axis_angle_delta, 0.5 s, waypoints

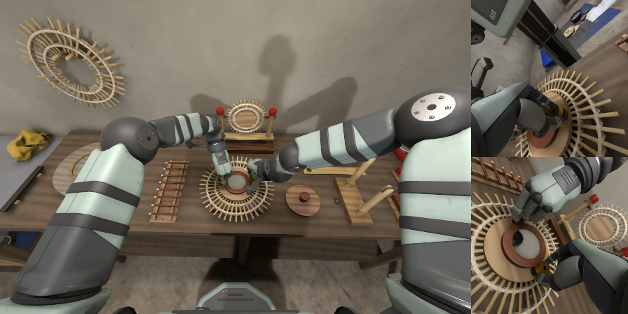R 498 -63 80, 0 0 -100, 92 40 0, 11, tips 12 23 104, 13 54 105, 5 37 53, -9 36 47. L 498 49 78, 0 -1 -100, 91 40 -1, 11, tips 13 -22 104, 13 -54 105, 6 -37 53, -9 -36 47. Base. Head 0 50. Camera 133 0 649, 63 0 -77, 0 -100 0

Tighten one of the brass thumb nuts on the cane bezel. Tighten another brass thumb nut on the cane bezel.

right position: 0.0 0.1 0.0; rotation: -0.25 -0.07 -0.97 1.1; gripper: 1.8; thumb: 0.0 -0.7 0.0; index: -0.1 0.6 0.0; middle: 0.0 0.0 0.0; ring: 0.0 0.0 0.1
left position: -0.2 0.1 -0.1; rotation: 0.01 0.25 -0.97 0.9; gripper: 1.8; thumb: -0.1 0.6 0.0; index: 0.0 -0.6 0.0; middle: 0.0 0.0 0.0; ring: 0.0 0.0 0.1
base: 0.0 0.0 0.0
